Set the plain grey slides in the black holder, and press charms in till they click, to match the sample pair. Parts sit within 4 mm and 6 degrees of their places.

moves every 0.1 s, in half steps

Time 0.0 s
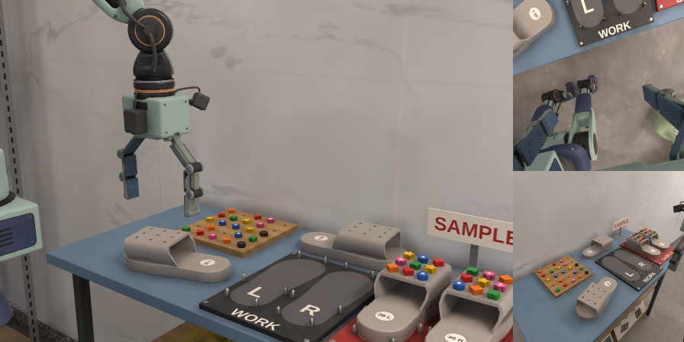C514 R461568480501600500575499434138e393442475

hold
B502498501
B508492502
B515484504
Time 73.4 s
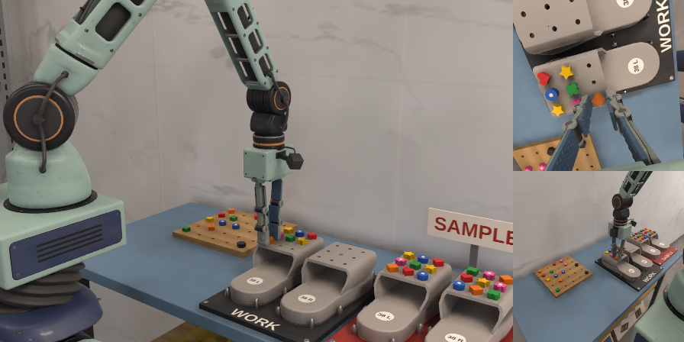C514 R507601537500600500438500422026e468461501

R501484504
R500472513500500500506
R499474540
R495486571
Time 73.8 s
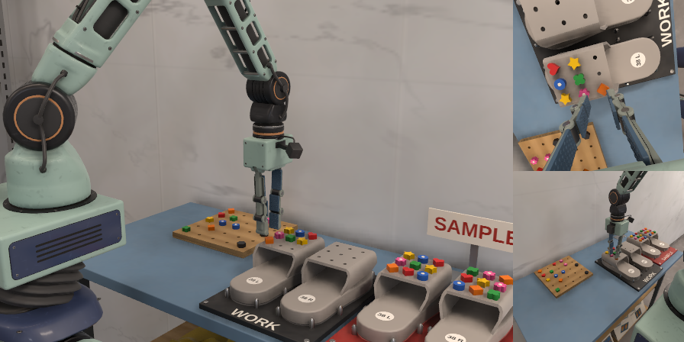C514 R507597543500600500438500422032e466459502

R494498592
R495506602
R494512605
R493516603
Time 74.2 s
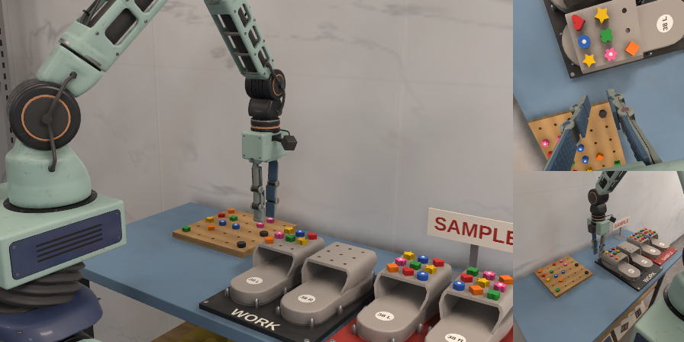C514 R506598565500600500438500422032e468465514

R493518603e515540557
R494520605
R496522603
R495522602
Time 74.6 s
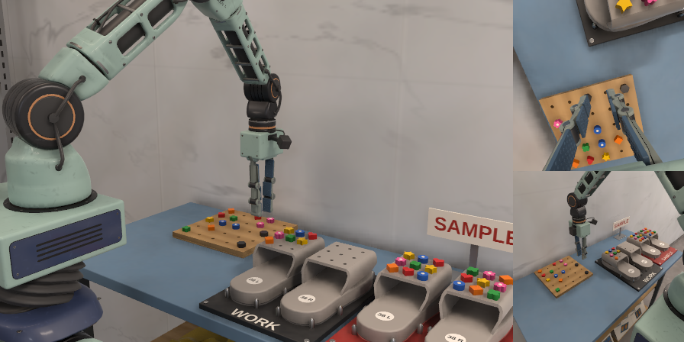C514 R504602587499600499438499422032e471474528

R495524602
R494526605502498499500
R494526605
R495526602
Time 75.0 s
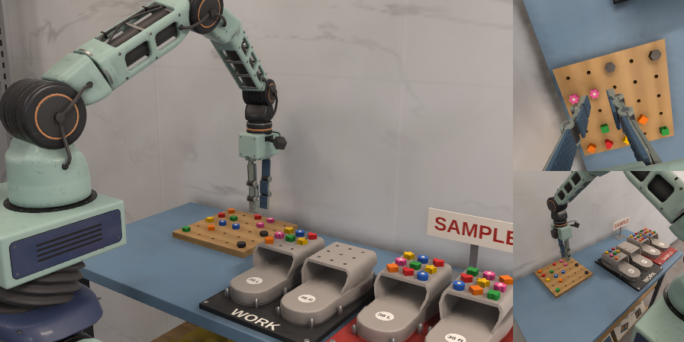C514 R503608609499600499438499421032e471488542

R495526589
R497524572e493564542
R497518551e496548527
R498514532
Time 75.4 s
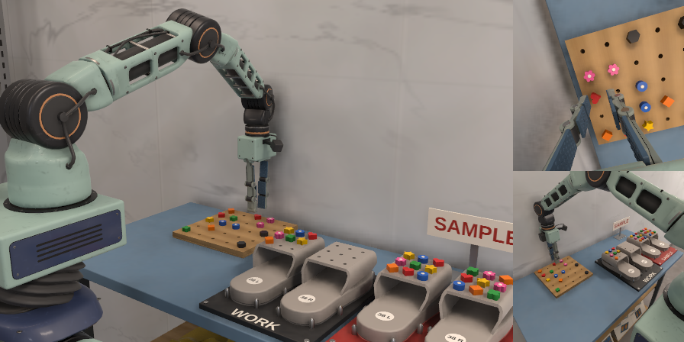C514 R502612622499600499438499421032e469503552

R498508517
R501504504
hold
hold
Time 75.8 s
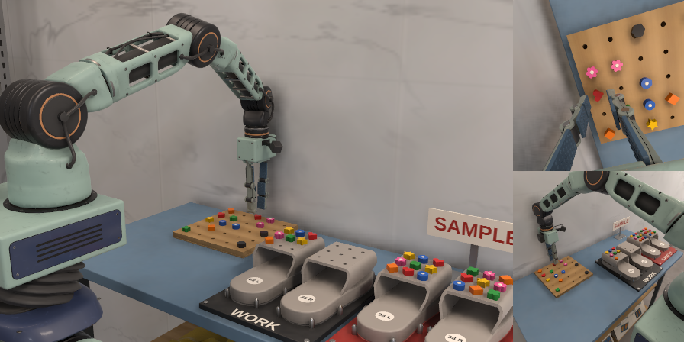C514 R502613625500600500438500421032e468505553

R500514500
R502526499
R500528500
R500518500
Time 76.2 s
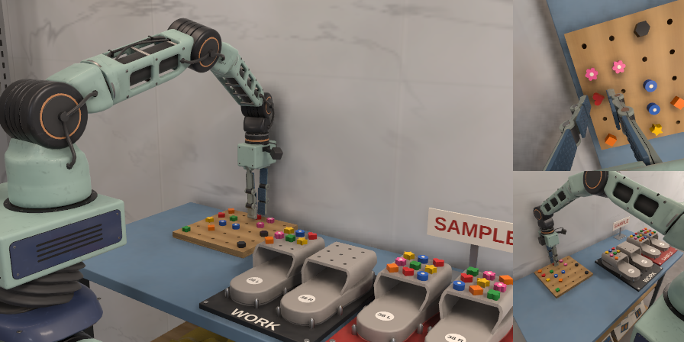C514 R502618625500600500438500421032e469507554

R499510498
hold
hold
R500498500500500500477
hold
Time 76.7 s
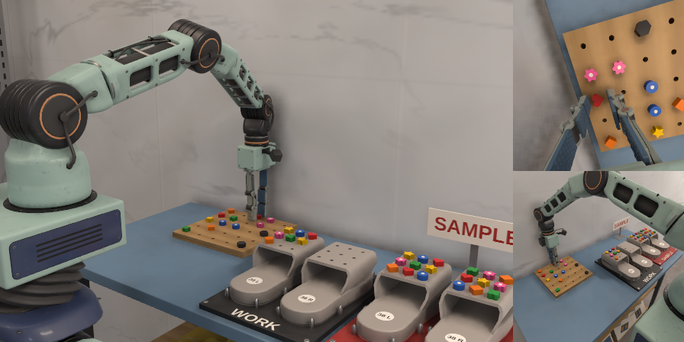C514 R502619624500600500438500421032e469508554

R500500500
hold
hold
hold
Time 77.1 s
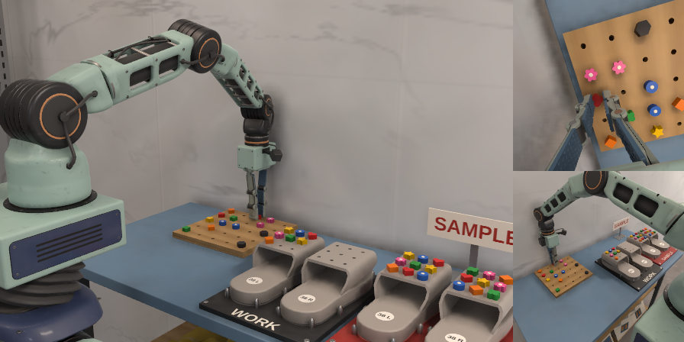C514 R502619624500600500438500421018e469508554

R500498500
R500486500
R500472497
R503458482
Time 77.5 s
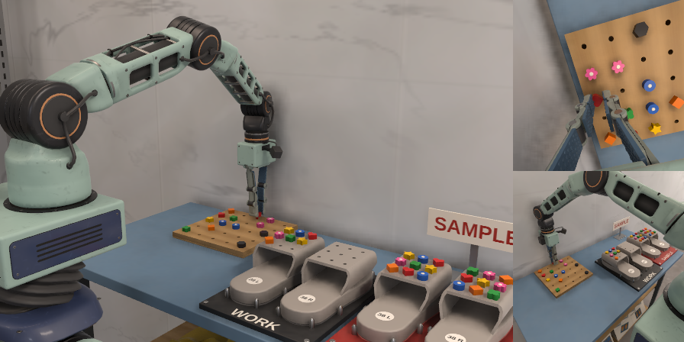C514 R502616624500600500438500421018e469505554

R505450462
R508448434
R509456413
R510466404e511428434
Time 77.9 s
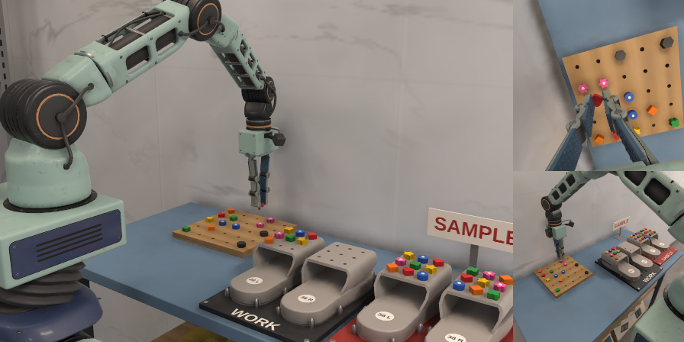C514 R504605611500600501438501421018e470489544

R511472402e510436433
R512476400e505442437
R512478398e503446436
R512480398e500452436
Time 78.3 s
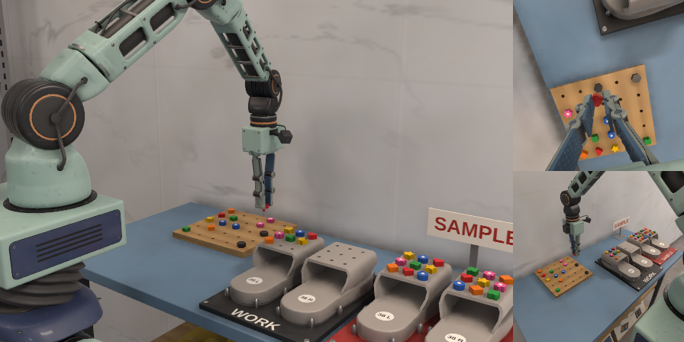C514 R506600590500600501438501421018e471476530

R512482398e498456437
R512484398
R511486399
R511488396
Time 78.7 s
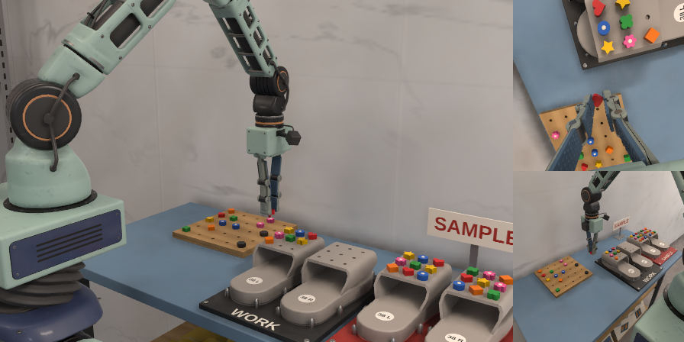C514 R509596568500600501438501421018e470467516

R511490399
R511492399
R512492400
R511494409
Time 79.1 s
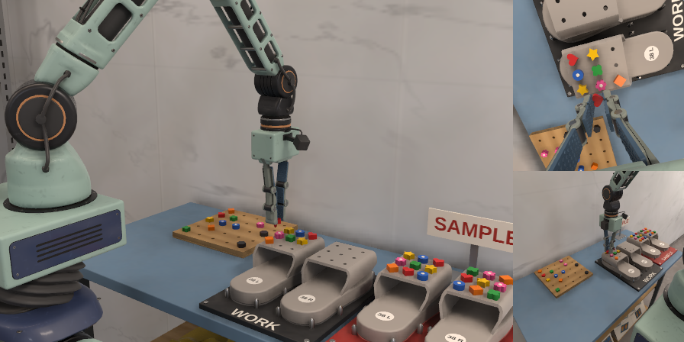C514 R512594546500600500438501421018e467461504

R510498423e498490456
R506502447
R504504466
R502504483
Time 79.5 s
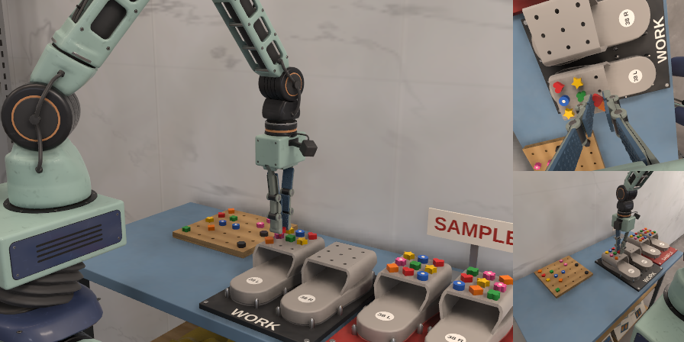C514 R513594533500600500438500421018e467459497

hold
R500500500
hold
R500502500
R500510503500502500500
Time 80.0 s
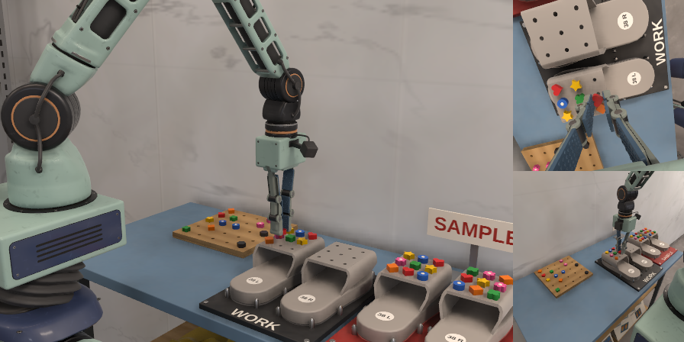C514 R513595532500600500438500421018e467459497

R500520503500504500500
R500522503
R500520500
R499518498
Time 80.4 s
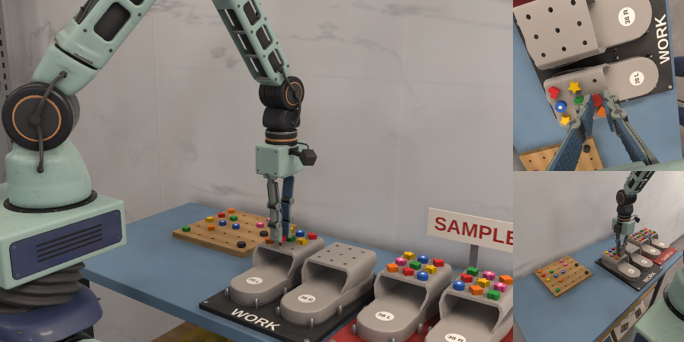C514 R513599533500600500437500422018e469461498

R499518498
R500518500
R500516500
hold
